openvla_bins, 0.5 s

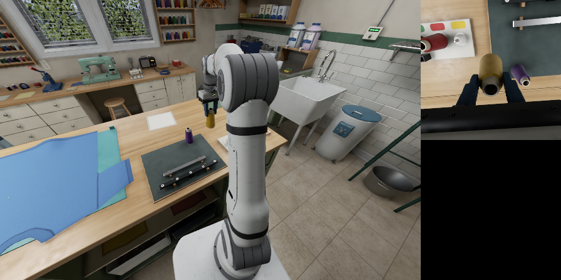R 2 -141 724, -1 73 68, -86 34 -38, 39. Base. Camera 1531, 0 -73 -68

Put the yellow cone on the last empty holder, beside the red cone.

205 146 149 128 128 128 79 128 128 128
